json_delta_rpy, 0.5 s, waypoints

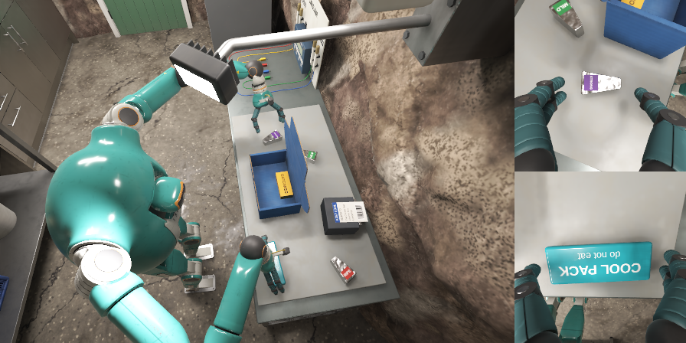R 443 -225 36, 24 0 -97, 8 -100 2, 126, tips 0 -92 135, 12 91 136, -12 91 136. L 534 338 99, 18 -49 -85, -94 -34 0, 101, tips 0 60 146, 12 -58 147, -12 -59 147. Base. Camera 392 -425 1005, 5 51 -86, 99 -15 -3

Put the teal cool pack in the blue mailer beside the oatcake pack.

{"right": {"position": {"x": 1.4, "y": 0.1, "z": -11.2}, "rotation": {"roll": 0.0, "pitch": -0.1, "yaw": 0.0}, "thumb": {"thumb_x": 0.0, "thumb_y": 14.6, "thumb_z": 8.2}, "index": {"index_x": 0.0, "index_y": -13.5, "index_z": 7.6}, "middle": {"middle_x": 0.0, "middle_y": -12.7, "middle_z": 6.9}}, "left": {"position": {"x": 0.0, "y": 0.1, "z": -0.1}, "grip": 0.81, "thumb": {"thumb_x": 0.0, "thumb_y": -0.5, "thumb_z": 0.0}, "index": {"index_x": 0.0, "index_y": -0.4, "index_z": -0.1}, "middle": {"middle_x": 0.0, "middle_y": -0.4, "middle_z": -0.1}}}
